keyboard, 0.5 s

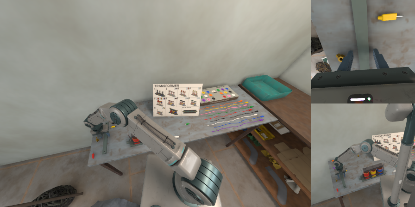R -402 788 351, 0 100 0, 97 0 24, 50. Base. Head 6 49. Camera 811, 0 75 66, 100 0 0

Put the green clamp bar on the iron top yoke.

> f5
